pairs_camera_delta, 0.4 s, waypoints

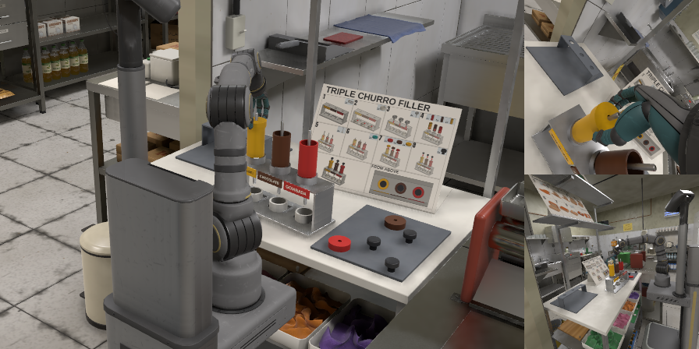R -16 -142 1896, -6 90 42, 43 -36 83, 47, tips 14 9 105, 21 69 105, 5 69 105. Base. Camera 890, 3 -91 -41

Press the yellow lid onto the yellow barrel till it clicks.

position x=+0 y=+17 z=+7 grip=-15 thumb thumb_x=+2 thumb_y=+33 thumb_z=-9 index index_x=-2 index_y=-16 index_z=-3 middle middle_x=+0 middle_y=-19 middle_z=-5 | base forward=+0 left=+0 turn_left=+0.0
